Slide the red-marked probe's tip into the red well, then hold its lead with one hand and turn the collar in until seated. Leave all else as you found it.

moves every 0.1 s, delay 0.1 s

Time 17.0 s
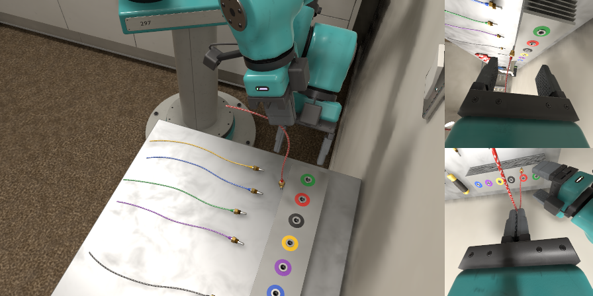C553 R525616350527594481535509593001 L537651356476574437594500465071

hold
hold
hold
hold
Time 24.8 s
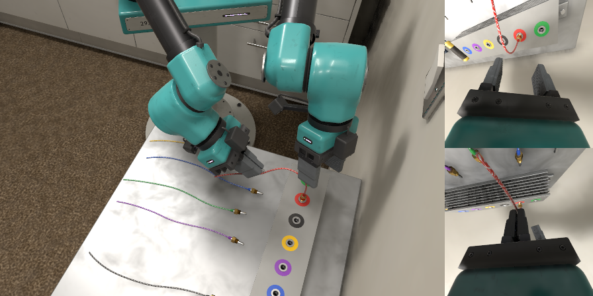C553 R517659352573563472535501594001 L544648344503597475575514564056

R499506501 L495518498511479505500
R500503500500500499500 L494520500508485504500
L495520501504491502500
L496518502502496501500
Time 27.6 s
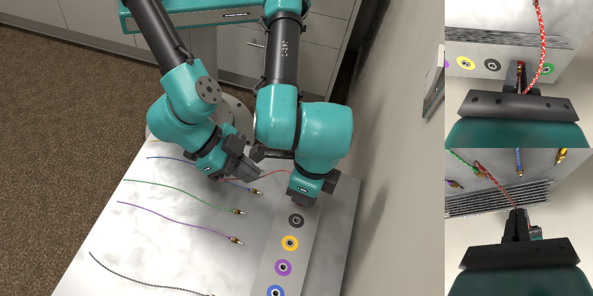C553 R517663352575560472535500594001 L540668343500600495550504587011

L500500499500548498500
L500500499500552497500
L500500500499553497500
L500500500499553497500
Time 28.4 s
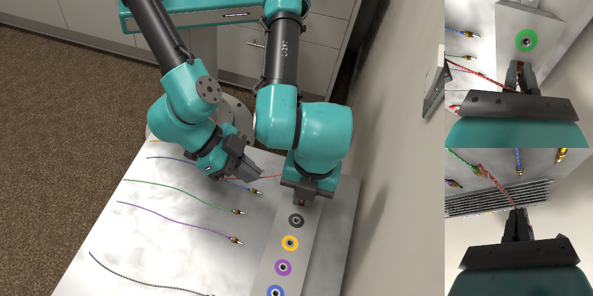C553 R517663352575560472535500594001 L540668343500600495592498460011

hold
hold
L500499500500500500510
L500499500500501500507
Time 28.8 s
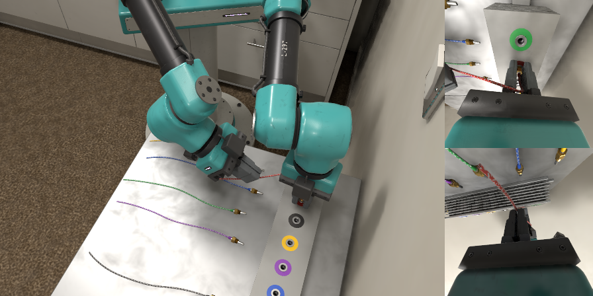C553 R517663352575560472535500594001 L540668343501600495588497453011

hold
L500500500500500501500
hold
L500500500500487501500
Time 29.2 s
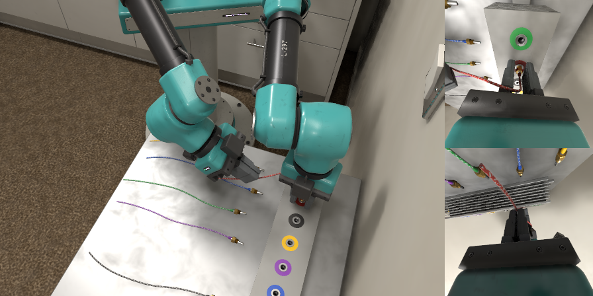C553 R517663352575560472535500594001 L540668343500600495588497452018

L500500500500467502500
L500500500500454502500
L500500500500450502500
L500500500500450503500
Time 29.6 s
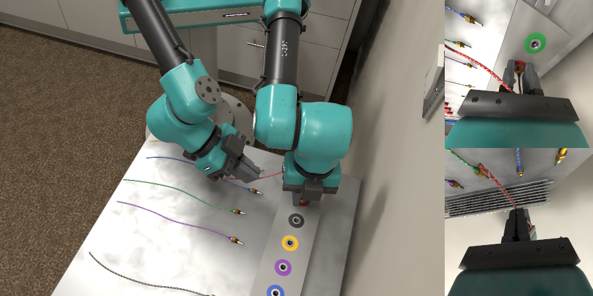C553 R517663352575560472535500594001 L540668343500600495600499491018

L500500500500451503500
L500500500500450503500
L500500500500451503500
L500500500500450502500
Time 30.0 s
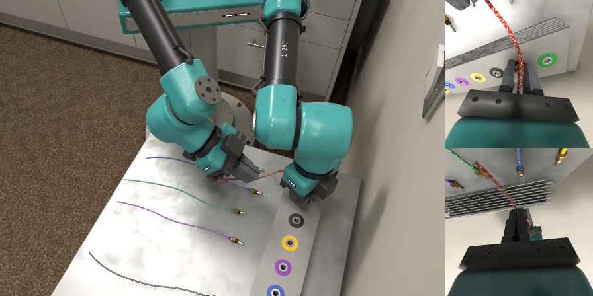C553 R517663352575560472535500594001 L540668343500600495573503569018

L500501500500450502500
L499501500499450503500
L500500500499451503500
L500499500500451502500
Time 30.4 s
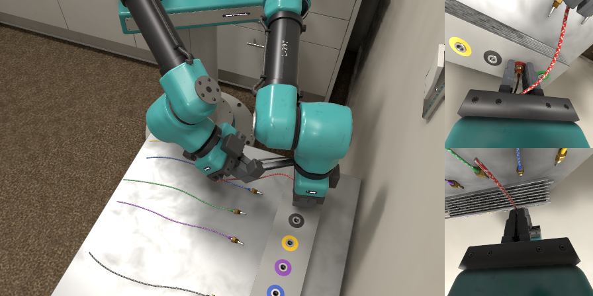C553 R517663352575560472535500594001 L540668343500600495515505599018

L500501500500451502500
L500501500500463502500
L501500500500483501500
L500500500
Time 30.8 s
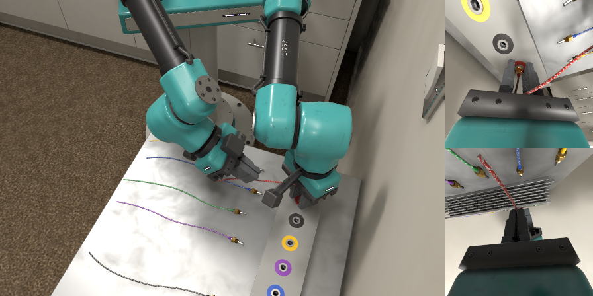C553 R517663352575560472535500594001 L540668343500600495448505586018

L500499500500500500482
hold
hold
hold
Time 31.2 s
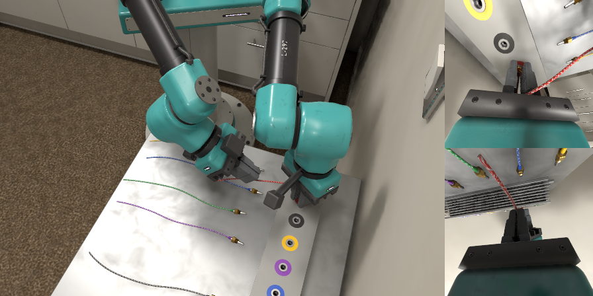C553 R517663352575560472535500594001 L540668343500600495447505585011

hold
L500501500500513499500
L500501500500533498500
L500501500500546498500
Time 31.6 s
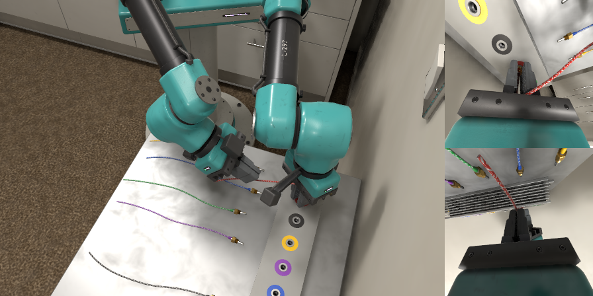C553 R517663352575560472535500594001 L540668343500600495460505592010

L500501500500550497500
L500500500500550497500
L500500499500549497500
L500500499500549497500
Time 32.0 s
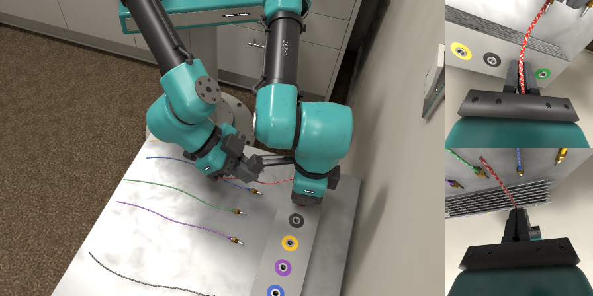C553 R517663352575560472535500594001 L540668343500600495524505597010

L500500499499549497500
L500500499499550497500
L500500499500550497500
L500500499500550497500
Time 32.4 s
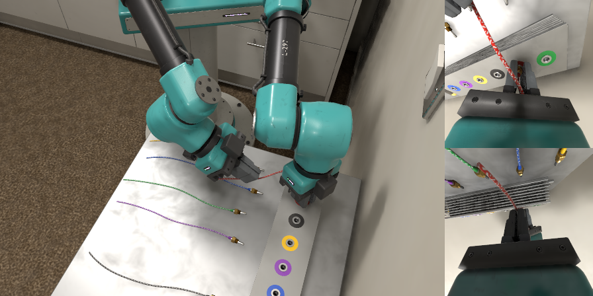C553 R517663352575560472535500594001 L540668343500600495583503555010

L500500499500549498500
L500500499500549498500
L500500499499549497510
L499500499499536498508
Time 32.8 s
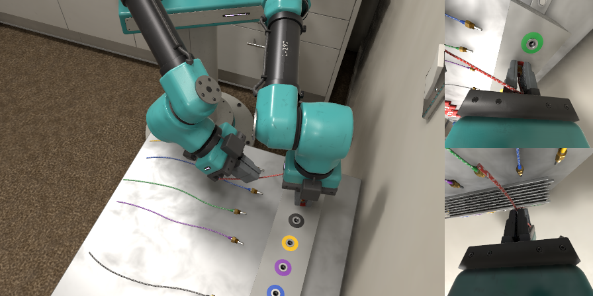C553 R517663352575560472535500594001 L540668343500600495599499484010

L500500499500517499500
hold
L501499500
L500499500500486501500
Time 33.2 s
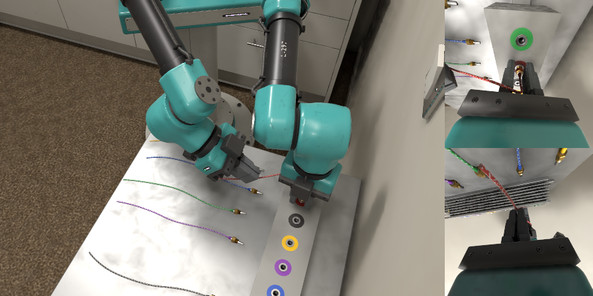C553 R517663352575560472535500594001 L540668343501600495588497453018

L500499500500466502500
L500500500500453503500
L500500500500448503500
L500500500500448503500
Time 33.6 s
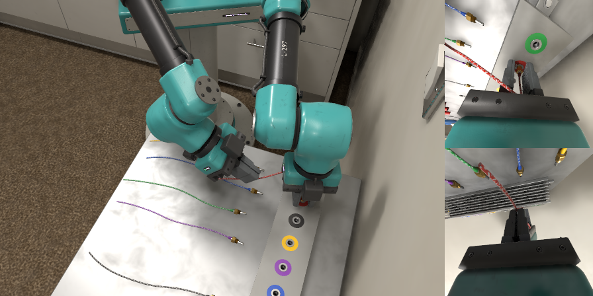C553 R517663352575560472535500594001 L540668343500600495600499494018

L500500500500448503500
L500500500500447503500
L500501500500448502500
L500501500500448502500
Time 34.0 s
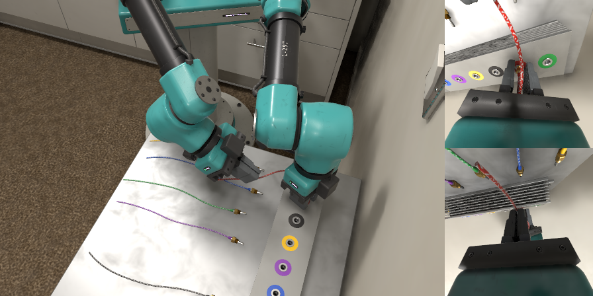C553 R517663352575560472535500594001 L540668343500600495568504574018

L500501500499449503500
L500500500499448503500
L500499500500448503500
L499501500500448503500
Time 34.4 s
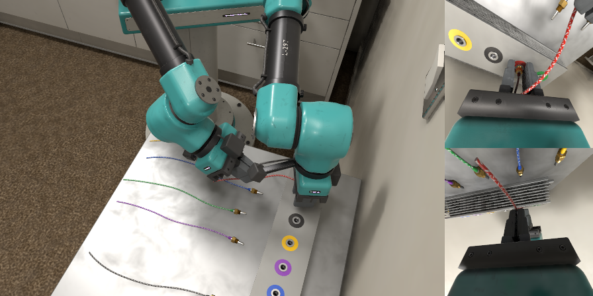C553 R517663352575560472535500594001 L540668343500600495496505600018

L500500500500449502500
L500499500500449502500
L500500500500448503500
L500500500500461502500
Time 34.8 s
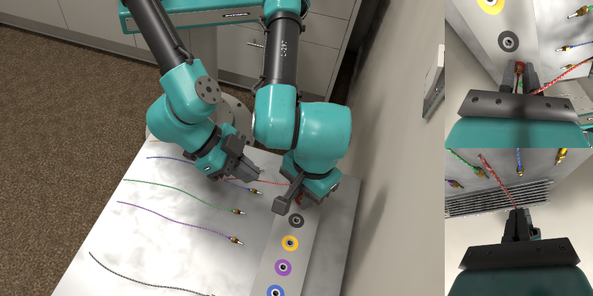C553 R517663352575560472535500594001 L540668343501600495427504568018

L501500500500482501500
L500500500
L501500500500500500482
L500500500500500500500
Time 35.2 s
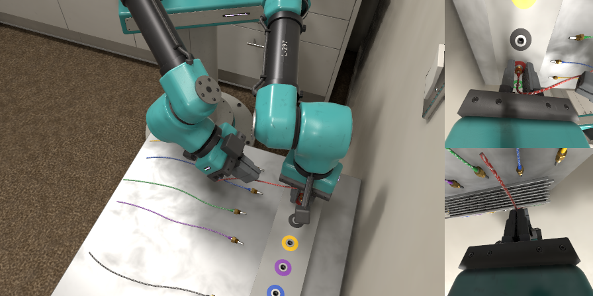C553 R517663352575560472535500594001 L540668343500600495412503547018

hold
hold
hold
L500500500500514500500
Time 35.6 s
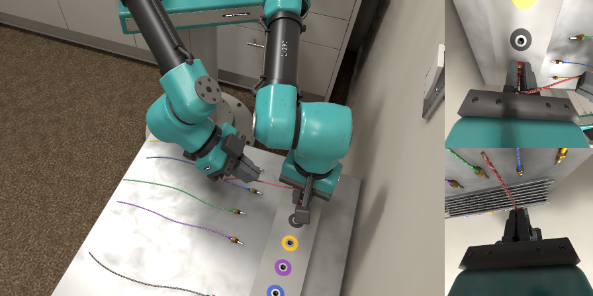C553 R517663352575560472535500594001 L540668343501600495412503547010

L500500500500535498500
R500500500 L500500500500547497500
L500500500500551497500
L500500500500552497500
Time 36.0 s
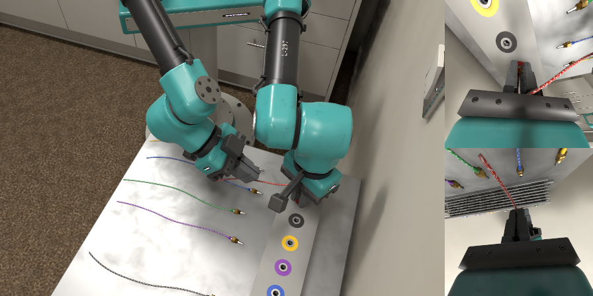C553 R517663352575560472535500594001 L540668343500600495448505585010

L500500500500552497500
L500500500500552497500
L500500500500553497500
L500499499500552497500
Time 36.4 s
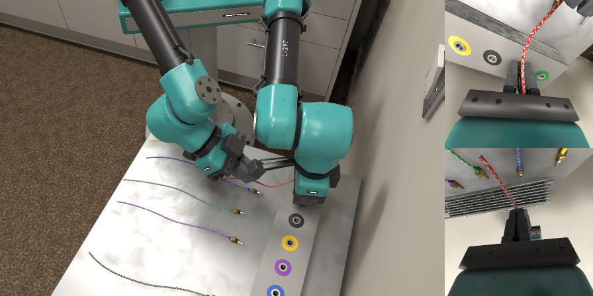C553 R517663352575560472535500594001 L540668343500600495524505597010

L500499499500552497500
L500499499499552497500
L500499499499553497500
L500499499500552497500
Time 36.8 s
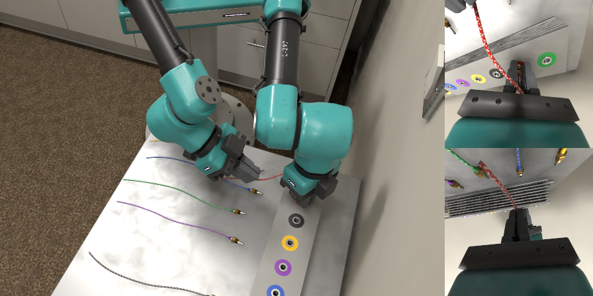C553 R517663352575560472535500594001 L540668343500600495586503551010

L500499499500552497500
L500499499499552497500
L500499499499551497500
L500499499500539498500
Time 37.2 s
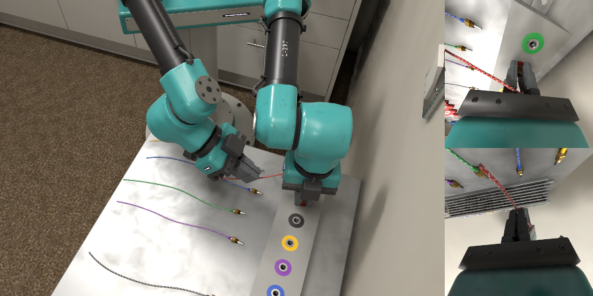C553 R517663352575560472535500594001 L540668343500600495597498476010

L500499499500518499500
hold
hold
hold
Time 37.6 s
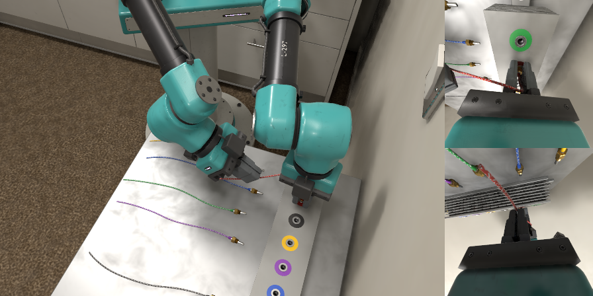C553 R517663352575560472535500594001 L540668343501600495588497452010

L499499499500500501510
L499499499500500501508
hold
hold
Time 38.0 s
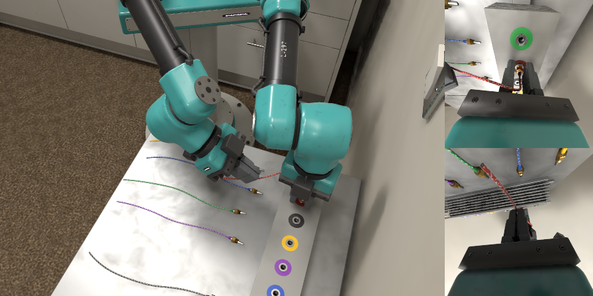C553 R517663352575560472535500594001 L540668343500600495588498452018

L500500500500492500500
R500500500 L500500500500472501500
L500500500499455502500
R500500500 L500501500499449503500
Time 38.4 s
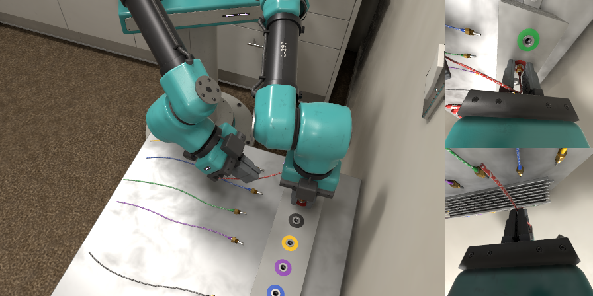C553 R517663352575560472535500594001 L540668343500600495595498470018

L500500500500447503500
L500500500500447503500
L500500500500449503500
L501500500500449503500
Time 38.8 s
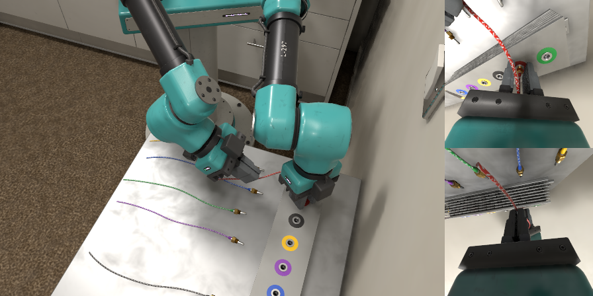C553 R517663352575560472535500594001 L540668343500600495584502553018

L500501500500447503500
L500500500500448503500
L500500500500448502500
L500500500500448502500
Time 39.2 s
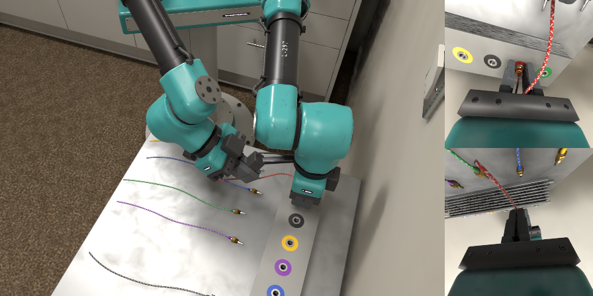C553 R517663352575560472535500594001 L540668343500600495522505597018

L500500500499448503500
L500500500499447503500
L500500500500448503500
L500501500500448503500
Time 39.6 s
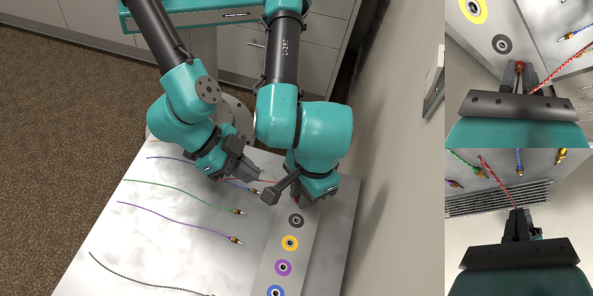C553 R517663352575560472535500594001 L540668343500600494455505589018

L500500500500456502500
L500499500500476501500
hold
hold
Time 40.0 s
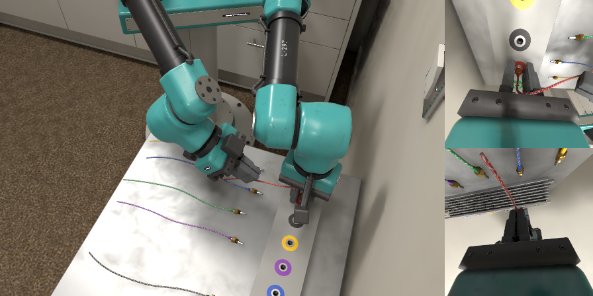C553 R517663352575560472535500594001 L540668343500600495412503548018

L500500500500500500482
hold
hold
hold
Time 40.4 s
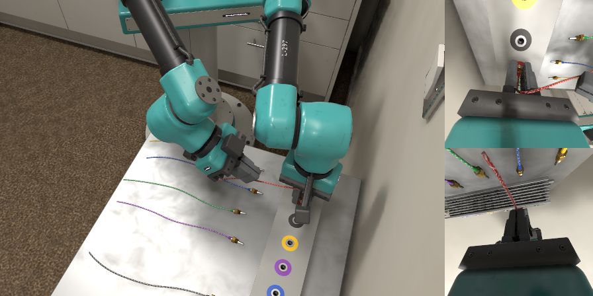C553 R517663352575560472535500594001 L540668343500600494412503547011

L500500500500508500500
L500500500501528499500
L500500500501545498500
L500500500500551497500
